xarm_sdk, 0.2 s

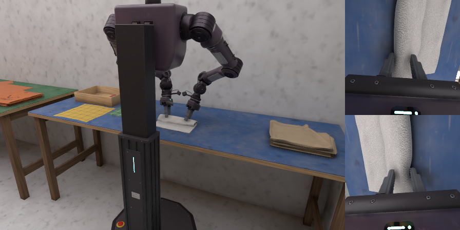R 356 -66 34, -37 24 -90, 92 0 -38, 32. L 358 71 33, -38 -24 -89, -92 0 39, 32. Base. Camera -960 -540 576, 86 38 -35, 40 -92 0
right.set_servo_cartesian([355.6, -65.7, 33.6, -156.8, -13.0, 84.4])
right.set_gripper_position(245)
left.set_servo_cartesian([357.9, 71.0, 33.4, 156.4, -12.8, -84.4])
left.set_gripper_position(250)
base.move(0.0, 0.0, 0.0)

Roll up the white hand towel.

right.set_servo_cartesian([354.3, -65.6, 34.2, -156.8, -13.0, 84.4])
right.set_gripper_position(222)
left.set_servo_cartesian([356.8, 71.3, 34.1, 156.5, -12.8, -84.4])
left.set_gripper_position(227)
base.move(0.1, 0.0, 0.0)
